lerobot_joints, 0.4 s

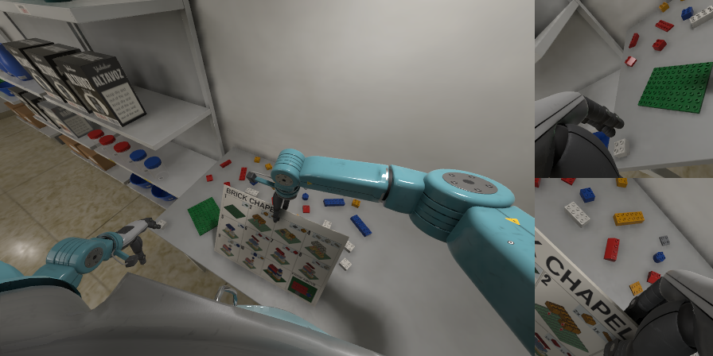R joints 77 2 -96 83 -112 82 -86, 386 60 235, -49 10 -87, 85 -16 -50, 1, tips 15 38 125, 21 54 126, 4 53 126. L joints -44 25 30 123 32 -50 11, 231 458 152, -1 0 -100, -96 -29 1, 96, tips 15 12 123, 21 -106 124, 4 -106 125. Torso joints 449. Base. Head 14 49. Camera 105 20 743, 64 17 -75, 25 -97 0
{"right_j1.pos": 76.8, "right_j2.pos": 2.4, "right_j3.pos": -96.4, "right_j4.pos": 82.6, "right_j5.pos": -111.7, "right_j6.pos": 81.5, "right_j7.pos": -85.9, "right_grip.pos": 1, "right_thumb_x.pos": 15.5, "right_thumb_y.pos": 38.0, "right_thumb_z.pos": 124.6, "right_index_x.pos": 21.1, "right_index_y.pos": 54.1, "right_index_z.pos": 125.8, "right_middle_x.pos": 4.2, "right_middle_y.pos": 53.2, "right_middle_z.pos": 125.9, "left_j1.pos": -44.4, "left_j2.pos": 25.4, "left_j3.pos": 30.4, "left_j4.pos": 122.8, "left_j5.pos": 32.4, "left_j6.pos": -50.0, "left_j7.pos": 10.7, "left_grip.pos": 100, "left_thumb_x.pos": 15.2, "left_thumb_y.pos": 12.0, "left_thumb_z.pos": 123.1, "left_index_x.pos": 21.2, "left_index_y.pos": -105.7, "left_index_z.pos": 124.2, "left_middle_x.pos": 4.1, "left_middle_y.pos": -106.2, "left_middle_z.pos": 125.3, "t1.pos": 449.0, "forward.pos": 0.0, "left.pos": 0.0, "turn_left.pos": 0.0, "pan.pos": 14.5, "tilt.pos": 48.7}

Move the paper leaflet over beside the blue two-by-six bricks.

{"right_j1.pos": 77.9, "right_j2.pos": 2.6, "right_j3.pos": -93.0, "right_j4.pos": 79.9, "right_j5.pos": -105.2, "right_j6.pos": 83.7, "right_j7.pos": -90.2, "right_grip.pos": 0, "right_thumb_x.pos": 19.5, "right_thumb_y.pos": 70.6, "right_thumb_z.pos": 106.4, "right_index_x.pos": 19.0, "right_index_y.pos": 28.3, "right_index_z.pos": 112.6, "right_middle_x.pos": 5.1, "right_middle_y.pos": 40.4, "right_middle_z.pos": 118.1, "left_j1.pos": -44.5, "left_j2.pos": 25.4, "left_j3.pos": 30.5, "left_j4.pos": 122.9, "left_j5.pos": 32.4, "left_j6.pos": -50.0, "left_j7.pos": 10.7, "left_grip.pos": 100, "left_thumb_x.pos": 15.1, "left_thumb_y.pos": 12.0, "left_thumb_z.pos": 123.1, "left_index_x.pos": 21.2, "left_index_y.pos": -105.7, "left_index_z.pos": 124.2, "left_middle_x.pos": 4.1, "left_middle_y.pos": -106.2, "left_middle_z.pos": 125.3, "t1.pos": 449.1, "forward.pos": -0.1, "left.pos": 0.1, "turn_left.pos": 0.0, "pan.pos": 14.4, "tilt.pos": 48.6}
